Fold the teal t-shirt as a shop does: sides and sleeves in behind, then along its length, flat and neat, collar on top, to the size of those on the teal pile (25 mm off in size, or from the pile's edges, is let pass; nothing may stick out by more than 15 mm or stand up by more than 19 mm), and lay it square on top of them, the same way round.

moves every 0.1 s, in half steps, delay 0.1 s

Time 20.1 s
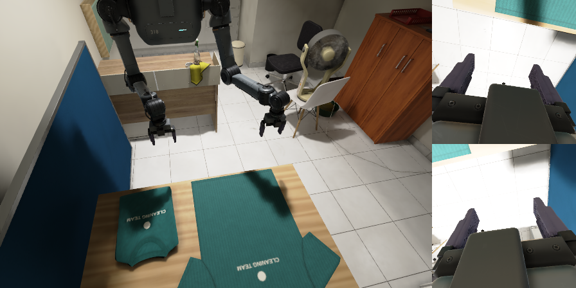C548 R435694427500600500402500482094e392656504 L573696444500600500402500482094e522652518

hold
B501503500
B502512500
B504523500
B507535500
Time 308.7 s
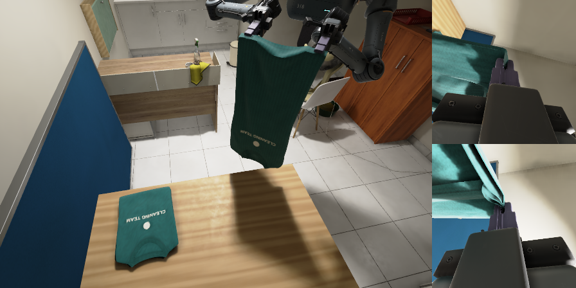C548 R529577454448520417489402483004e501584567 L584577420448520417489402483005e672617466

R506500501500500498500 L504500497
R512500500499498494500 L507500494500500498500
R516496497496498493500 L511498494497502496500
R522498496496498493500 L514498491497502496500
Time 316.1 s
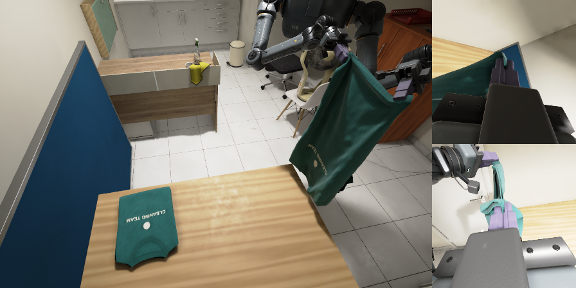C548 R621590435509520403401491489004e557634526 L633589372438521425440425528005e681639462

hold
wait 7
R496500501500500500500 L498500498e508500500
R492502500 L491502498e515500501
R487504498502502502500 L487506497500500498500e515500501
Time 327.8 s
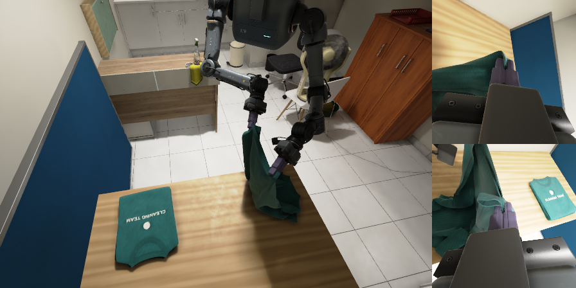C548 R540664421478551417407464502004e493647524 L552664357439537430434427519005e630654471

R522500506 L519500504 B508492500
R522500506 L521498502 B507493500
R519498502 L521500502 B506493500
R517500503 L519502502 B506493500
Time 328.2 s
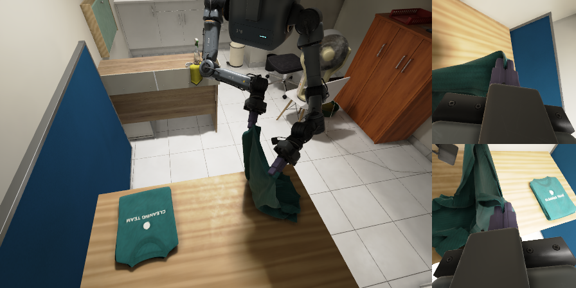C548 R540664421478551417407464502004e492646521 L552664357439537430434427519005e628654472

R515500505 L515500503 B506494500
R515500503 L515498501 B506495499
R515500503 L515500501 B505495500
R513500503 L513500502 B504495500
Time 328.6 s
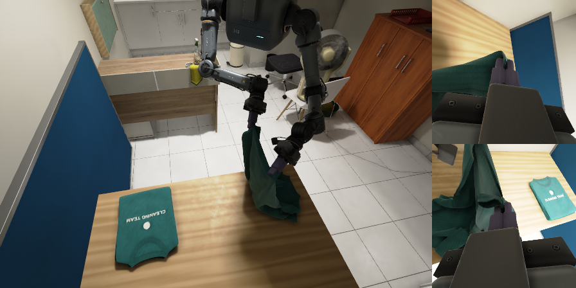C548 R540664421478551417407464502004e491646519 L552664357439537431434427519005e627653472

R511500504 L511500504 B503496500
R509500502e502492491 L511500502 B503496500
R508500500 L508500500 B503497500
R504498501 L504500499 B503498500
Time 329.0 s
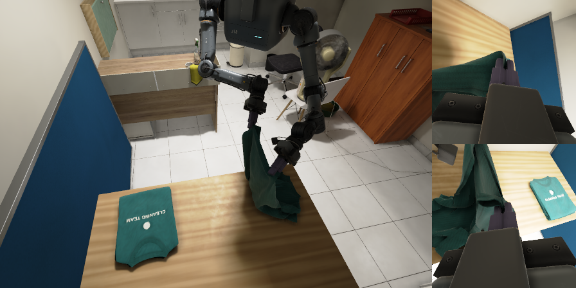C548 R540664421478551417407464502004e490645517 L552664357439537431434427519005e626653473

R506498501 L506500501 B502498500
hold
R502500502 L502502500 B501499500
hold
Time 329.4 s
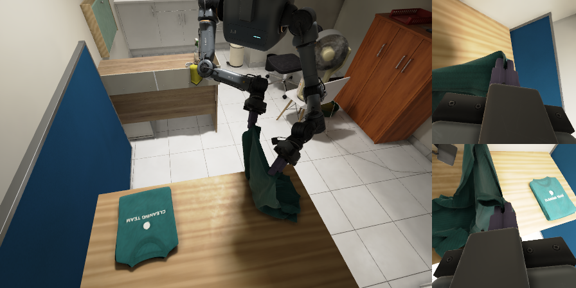C548 R540664421478551417407464502004e489644517 L552664357439537430434427519005e625653473

hold
hold
hold
hold
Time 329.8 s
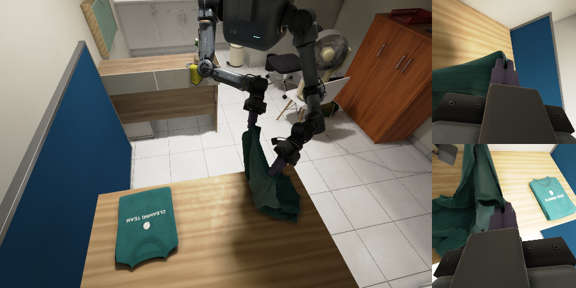C548 R540664421478551417407464502004e489644516 L552664357439537431434427519005e625653473

hold
L500498500
R500498500e499504494 Le502506498
Re498508490 Le501514496
Re497508486 Le501518494
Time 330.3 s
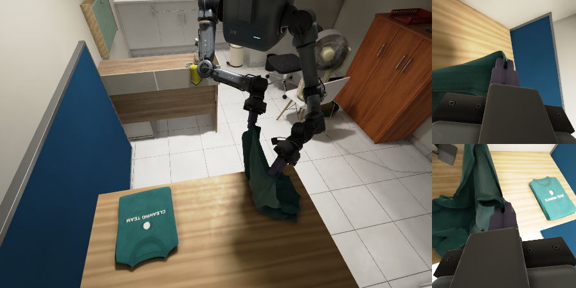C548 R540664421478551417407464502004e489645516 L552664357439537431434427519005e625653472

Re499508484 Le503520493
Re498510482 Le504522491
R500498500e498510478 Le504526489
Re499510474 Le502528487
